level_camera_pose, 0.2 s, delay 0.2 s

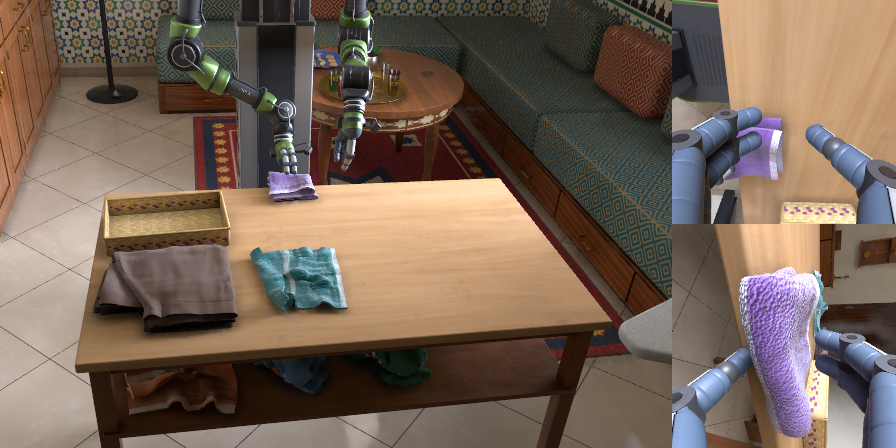R -86 1016 1924, 18 28 -94, 6 -96 -28, 51, tips 0 -34 146, 12 34 147, -12 34 147. L 66 915 1852, -17 99 -3, 18 0 -98, 36, tips 0 27 145, 12 -27 146, -12 -26 146. Base. Camera 1036, 3 52 85, 100 -5 0
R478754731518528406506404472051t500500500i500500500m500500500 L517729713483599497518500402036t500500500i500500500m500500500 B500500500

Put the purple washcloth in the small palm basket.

R478755731518528406505404472027t500512499i500489499m500489499 L517729713483599497518500402037
